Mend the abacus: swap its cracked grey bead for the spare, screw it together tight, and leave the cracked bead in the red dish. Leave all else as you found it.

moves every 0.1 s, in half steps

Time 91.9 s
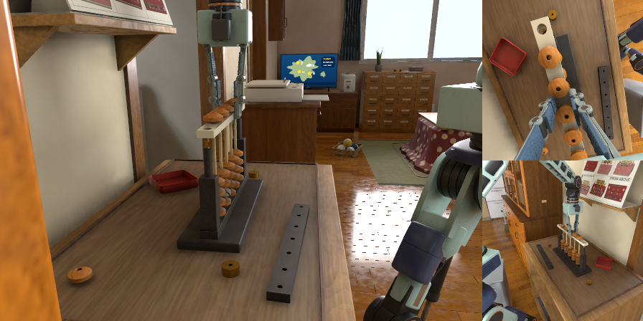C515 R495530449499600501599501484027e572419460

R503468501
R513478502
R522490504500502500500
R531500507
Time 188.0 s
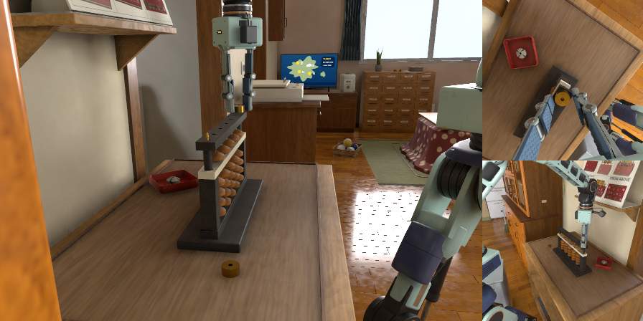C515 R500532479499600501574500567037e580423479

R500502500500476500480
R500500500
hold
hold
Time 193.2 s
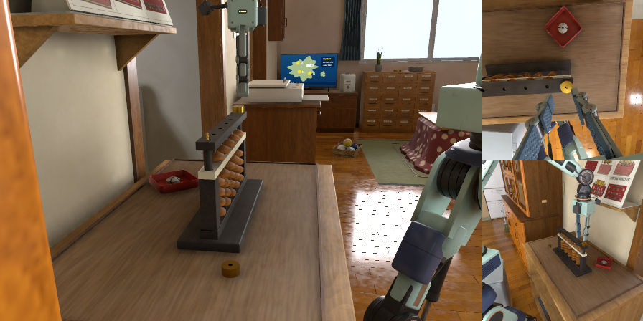C515 R504521475498600500492499600037e573413435

R524490408500426500500
R518502396501420497500
R512512392501418497500
R507520393499418498500
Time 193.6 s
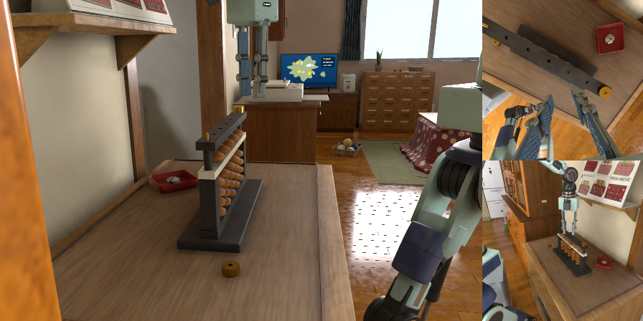C515 R508521454499600501437499578037e581408430

R504526392498416501500
R499530394500416500500
R496534398500418500500e486510487
R494540397499418498500
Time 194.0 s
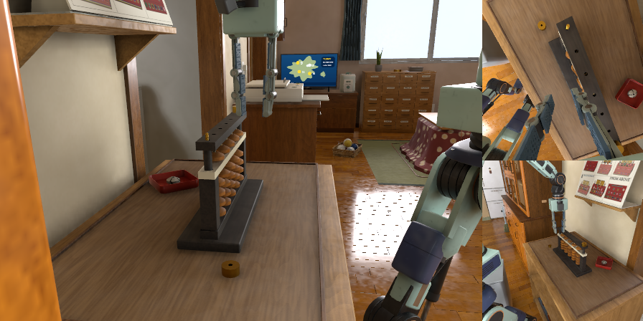C515 R507528430499600501403499525037e581408426

R495544399497418499500
R491546401498418501500
R489552406498418501500
R485558411500420500500
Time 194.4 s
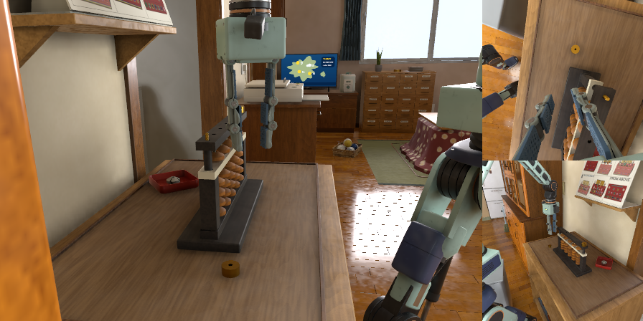C515 R505538408500600500407500462037e573414421

R483564416500420500500
R481572420498418501500
R478578428498418501500
R476584445498420501500e442568492
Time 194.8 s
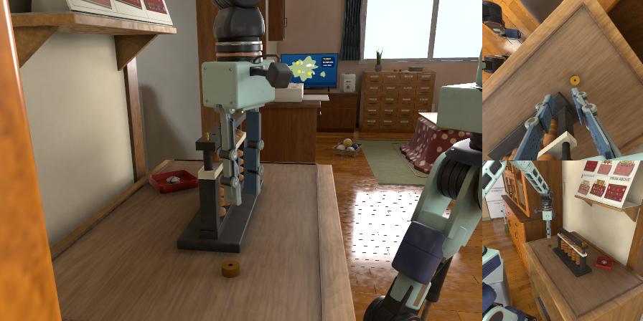C515 R501554391500600500446500416037e562426416

R474586459498424501500e444572500
R475572479498440501500
R483548493498460501500
R493522499498480501500
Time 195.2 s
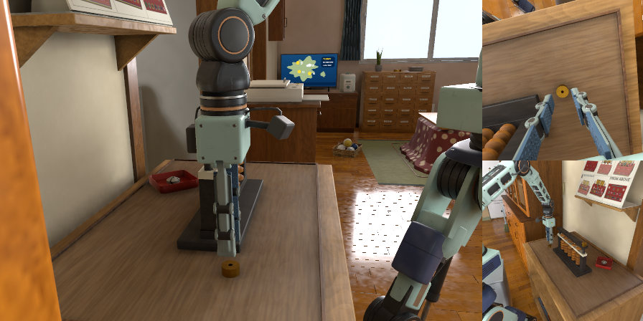C515 R496569385501600500490500401037e552439416

hold
R500500500
R500500500
R500504500
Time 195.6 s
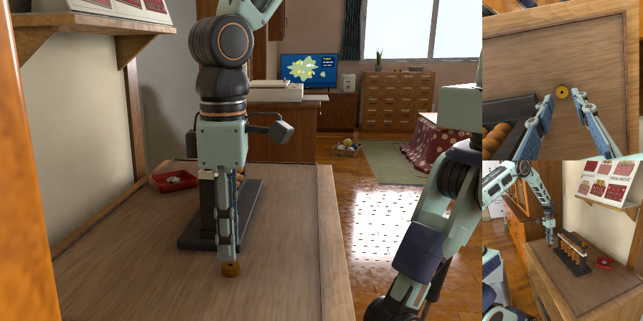C515 R496570385500600500492500400037e551440416

R500518500
R501536502
R501540502
R500532500
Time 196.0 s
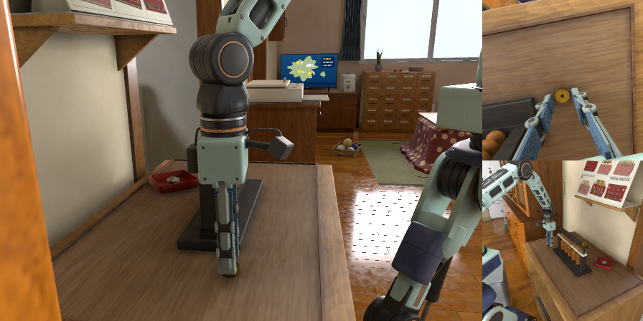C515 R496576385500600500492500400037e549444415

R500516500
hold
hold
R502500499501500502480
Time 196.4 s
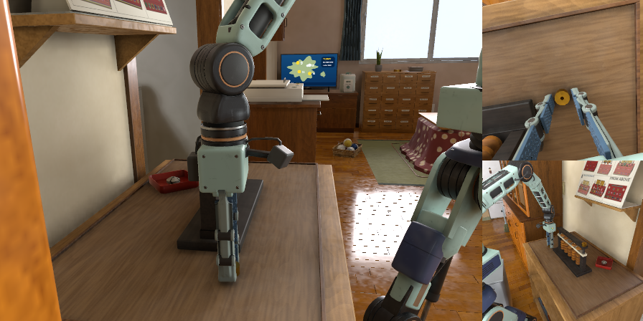C515 R496578385500600500492500400037e549445415

hold
R500500500500500500500
hold
hold
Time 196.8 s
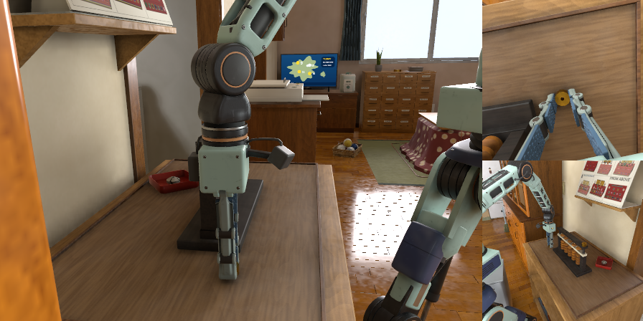C515 R496578385500600500492500400025e549445414

hold
hold
hold
R500484500
R500464500500494500500
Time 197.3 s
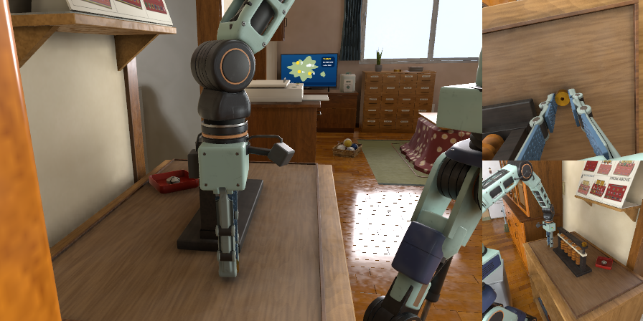C515 R496576385500600500493500400025e549444414

R500450500500466500500
R500444500500434500500
R498436501500412500500
R499430503502402499500
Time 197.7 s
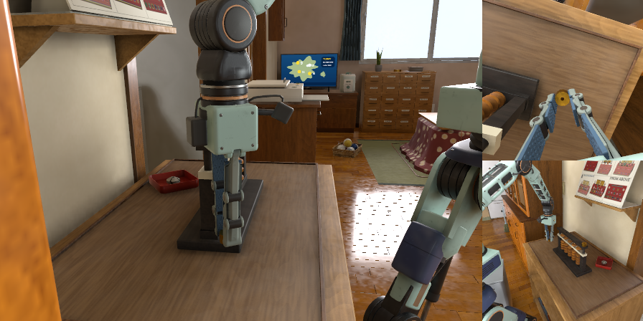C515 R496563385499600500544500410025e552437420

R500430504502400499500e509476547
R497428504499396498500
R496428509499394498500
R495428512500394500500
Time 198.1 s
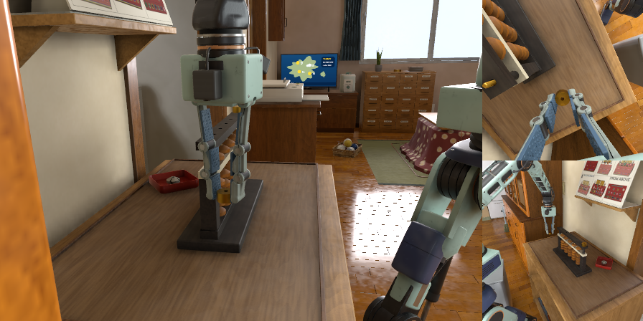C515 R495547387499600500595501468025e555432430

R496430513500394500500
R493430517502394499500
R491436525502398499500
R489440531500396500500e505498549
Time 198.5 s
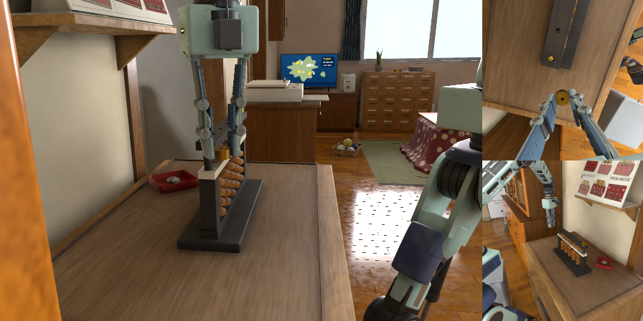C515 R494533391499600501589501545025e558428439

R484446542500394500500
R481460550500396500500
R479480554499400498500
R479496554502408499500
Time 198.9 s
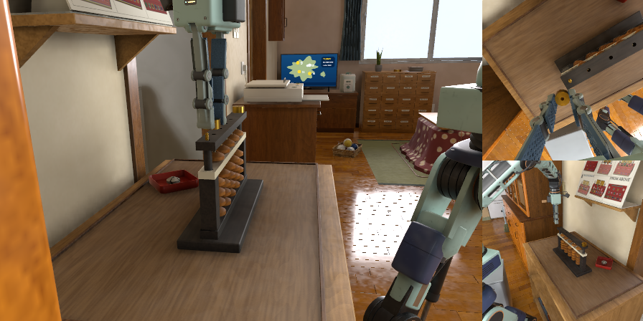C515 R490525402499600500533501594025e558430450

R481506546502426499500
R489510531500450500500
R494506514500476500500
R498502505501492502500
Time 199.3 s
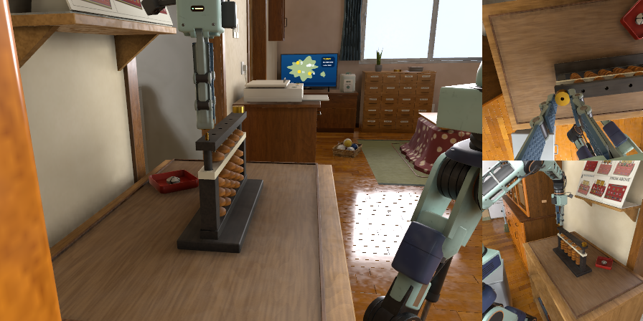C515 R487527408499600500502500600025e557433456

hold
R501498497500500500500
hold
R500502500
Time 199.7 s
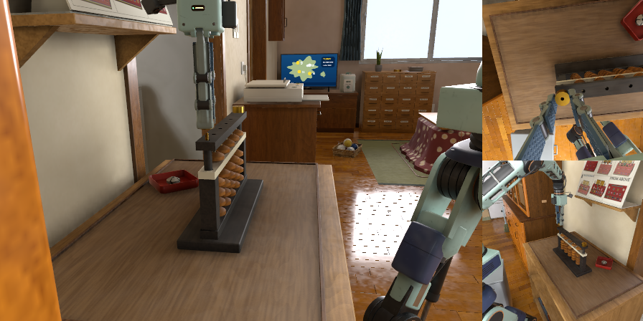C515 R487527408499600500502500600025e557433456

R502506499
R502510499
R500516500e495510507
R500520500
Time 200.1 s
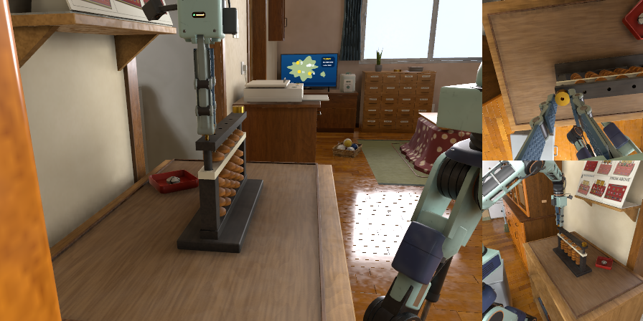C515 R488529408499600500502500600025e557434456

R501514502
hold
hold
R500500500500550500500
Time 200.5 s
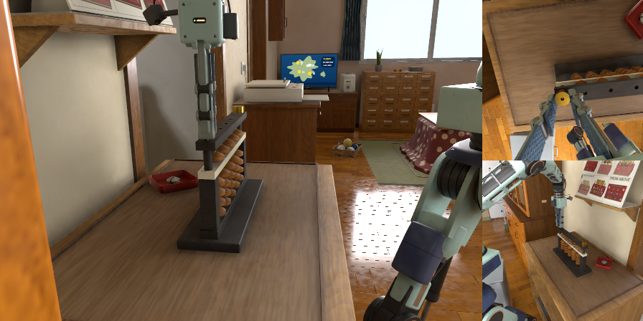C515 R488531408499600500507500600025e556435457

R499500498500598500500
R499500498500614500500
R499500498500616500500
R498500501500618500500e507482474
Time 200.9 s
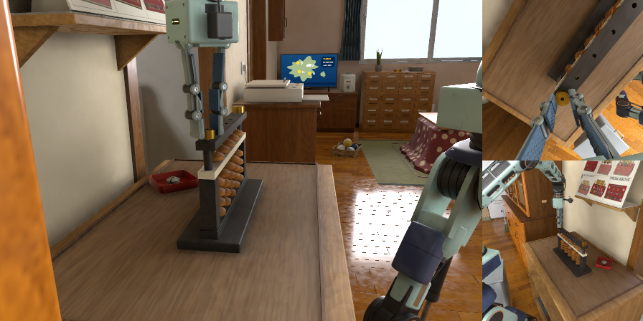C515 R488531407499600500581501558025e558430450

R498500501500616500500
R498500501500616500500
R500500500500620500500
R500498500500620500500
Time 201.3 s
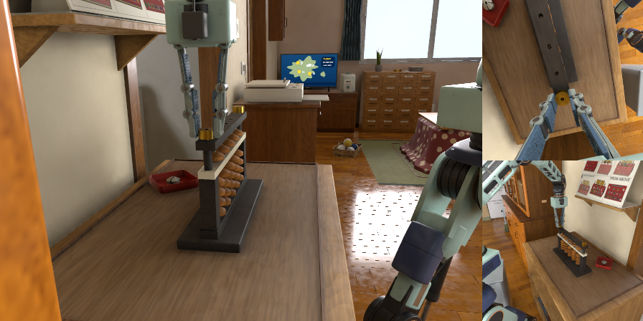C515 R487531407499600500596501473025e560426444

R500498500500616500500e507490474
R500498500500616500500
R500498500500618500500
R500498500500618500500
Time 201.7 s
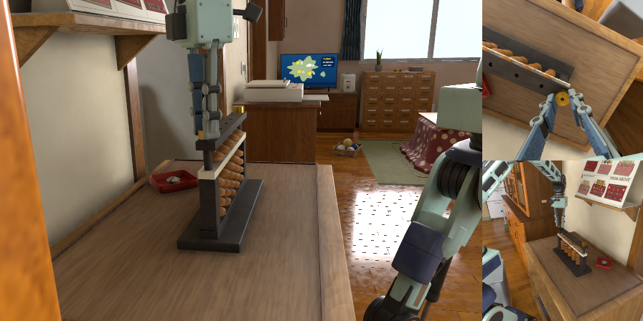C515 R487531408500600500540500408025e561424437

R500498500500618500500
R500498500500618500500
R500498500500618500500e506494477
R502498499500618500500
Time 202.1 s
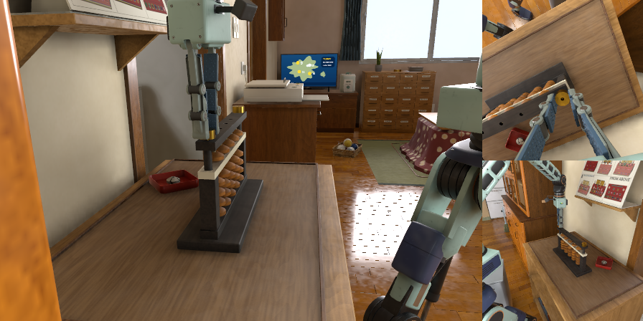C515 R487531408500600500453500412025e563422431

R502498499500620500500
R502498499500616500500
R500498500500620500500
R500498500500618500500
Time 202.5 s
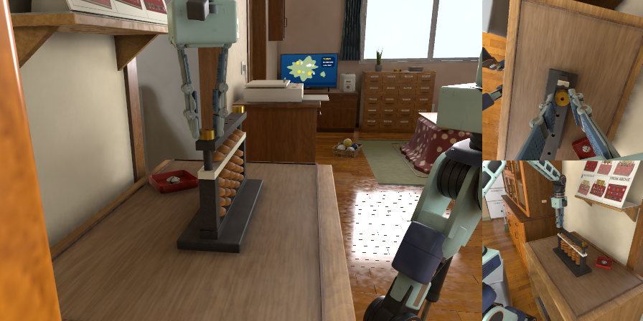C515 R487531408499600500402499481025e564421424

R500498500500618500500
R500498500500620500500e507498474
R500500500500612500512
R500500500500572500500
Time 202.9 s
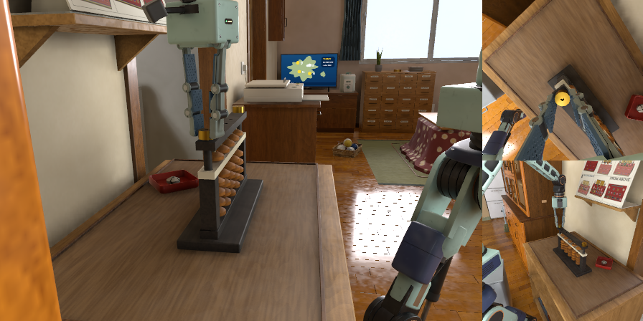C515 R487530408499600500420499560031e566421418

R500500500500528500500
hold
hold
hold
R500502500500450500500
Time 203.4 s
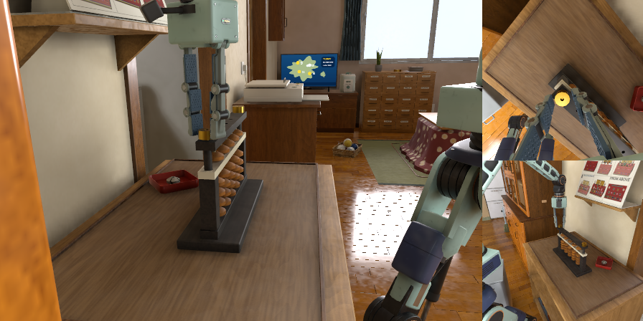C515 R487531408499600500424499565037e566421417

R500502500500400500500
R499500503500382500500
R498500501500382500500
R500500500500380500500e492502536
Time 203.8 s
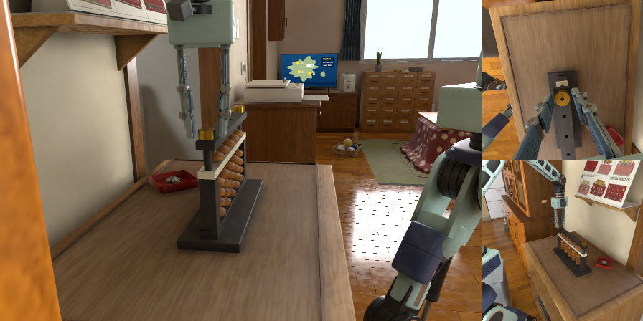C515 R487531408499600500401499489037e565421422

R500500500500380500500
R500500500500382500500
R499500498500382500500
R499500498500384500500
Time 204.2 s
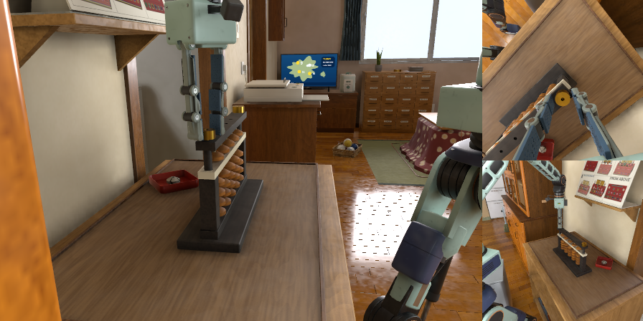C515 R487531408499600500446500416037e563422429

R499500498500380500500e489510535
R499500498500382500500
R500500500500384500500
R500500500500384500500
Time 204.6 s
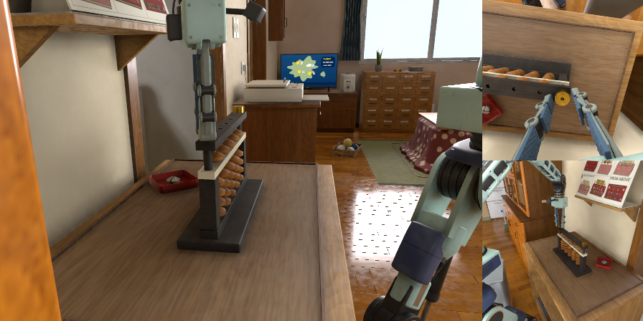C515 R487531408499600500532500405037e562423436

R500502500502380499500
R500502500502382499500
R501500497499384498500e491516534
R502500499499384498500
